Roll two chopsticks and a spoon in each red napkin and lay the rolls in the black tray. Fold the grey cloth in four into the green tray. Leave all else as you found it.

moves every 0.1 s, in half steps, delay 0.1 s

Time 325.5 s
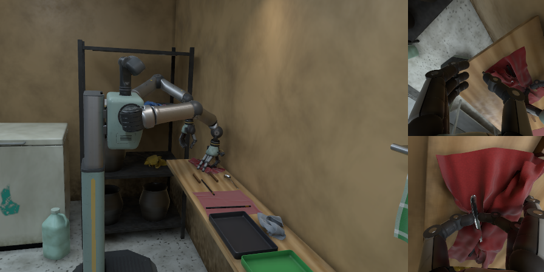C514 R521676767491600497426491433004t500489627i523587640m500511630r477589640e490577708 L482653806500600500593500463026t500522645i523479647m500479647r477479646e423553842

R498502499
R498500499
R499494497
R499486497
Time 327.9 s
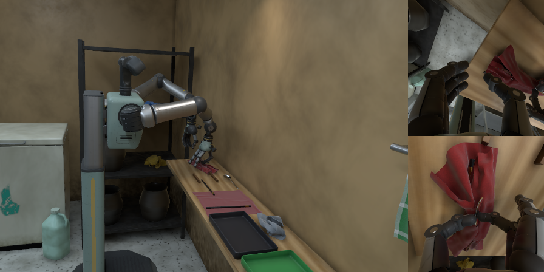C514 R507668761488599496419488443001t500491625i523578645m500510631r477589640e496569697 L486653807500600500567500426028t500524645i523478647m500478647r477478646e426552840

R475500488499506502500 L507500499500522500500i500499500m500499500r500499500
R481500489499506502500 L507502499500520500500
R483502490499506502500t500500502i500504498m500495497r500502499 L504502500500516500500
Ri500508497r500504497 L501500498500510500500
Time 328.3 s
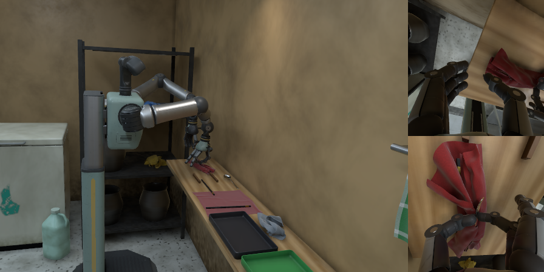C514 R503668759487599496416487447001t500491626i523578645m500510631r477589640e497569694 L488653807500600500556500417029t500524645i523477647m500477647r477477646e427552839

Ri500509496r500505497
R496500498t500501501i500507496m500494496r500505496
hold
Rt500502500i500501499m500492495r500499500
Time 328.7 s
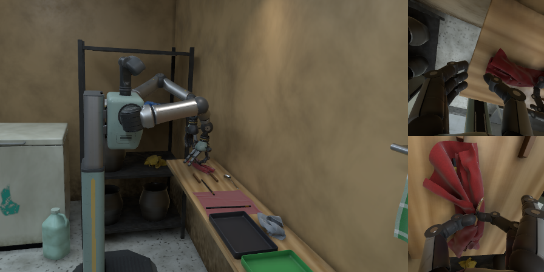C514 R503668759486599496416487447001t500491627i523587641m500510632r477593637e497569694 L488653807500600500554500416029t500524645i523477647m500477647r477477646e427551838

Rt500503500i500498501r500496503
Rt500503499i500496502m500491494r500493504
Rt500501501i500498501m500494496r500495503
Ri500501499r500498501
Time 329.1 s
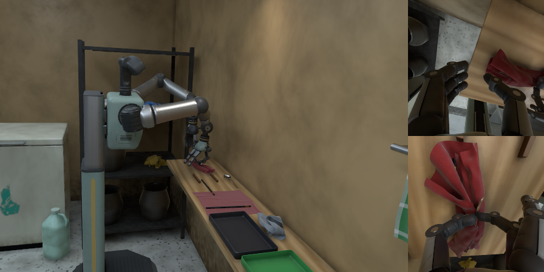C514 R503668759486599496416487447000t500492626i523585641m500510632r477587640e497569694 L488653807500600500554500416029t500524645i523477647m500477647r477477646e427551839

Rt500501500i500502499m500493495r500499500
hold
Rt500503499i500498501m500491494r500498501
Ri500496502m500490494r500497502
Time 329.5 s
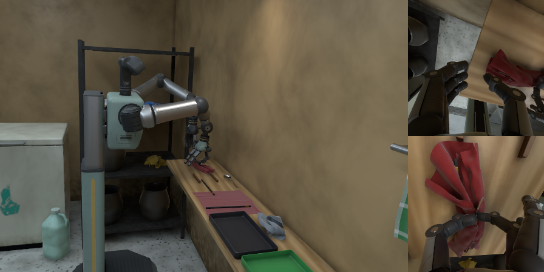C514 R503668759487599496416487447000t500492626i523587640m500509632r477586641e497569694 L488653807500600500554500416029t500524645i523477647m500477647r477477646e427551839

Rt500503499i500495503m500490493r500496503
Rt500504499i500495503m500489493r500495503
hold
Ri500496502r500497501
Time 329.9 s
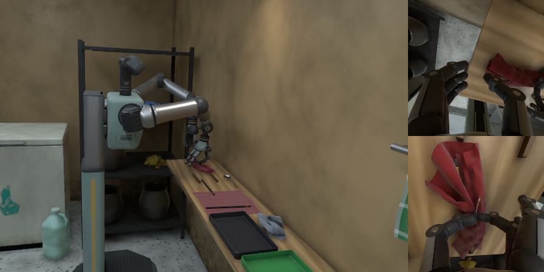C514 R503668759487599496416487447000t500492627i523582643m500508631r477582643e497569694 L488653807500600500554500416029t500524645i523477647m500477647r477477646e427551839

Rr500497501
hold
L504504495501504498500
L519510489501510498500e522510491
L530516483500516500500e534522489
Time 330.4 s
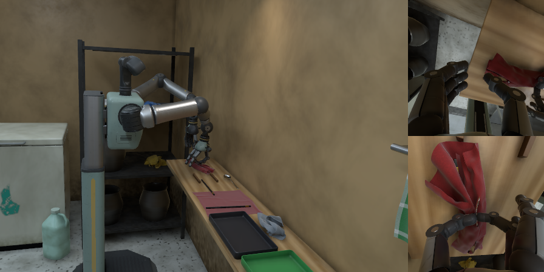C514 R503668759487599496416487447000t500492627i523579645m500508631r477579645e497569694 L488653807500600500553500415029t500524645i523477647m500477647r477477646e428551838

L535518481500520500500e538524485
L534520480500520500500
L525520481500518500500
R499500497 L518518480501514498500
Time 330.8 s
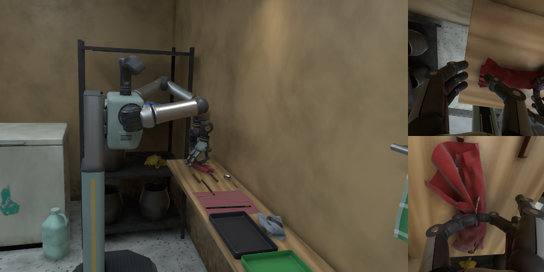C514 R503668759486599496416487447000t500492627i523579645m500508631r477579645e497569694 L497658803500600500539500408029t500524645i523477647m500477647r477477646e437556834

L511518481501510498500
L508518484500508500500
L507518486500506500500
L505514489500504500500
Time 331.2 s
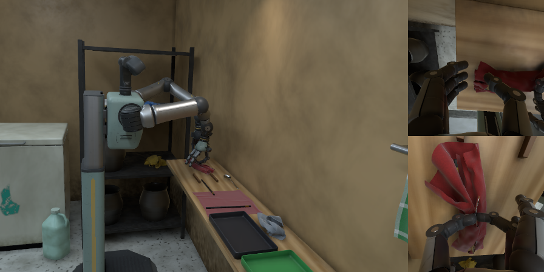C514 R503668759487599496416487447000t500492627i523579645m500508631r477579645e497569694 L499662799500600500532500405029t500524645i523477647m500477647r477477646e441558831

hold
hold
L496500498501500498500
hold
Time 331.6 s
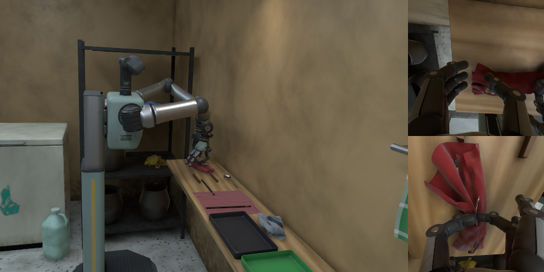C514 R503668759486599496416487447000t500492627i523579645m500508631r477579645e497569694 L500663799500600500531500405029t500524645i523477647m500477647r477477646e441558831

L499500497
hold
hold
L495510496
L494520495i500501500m500501500r500501500
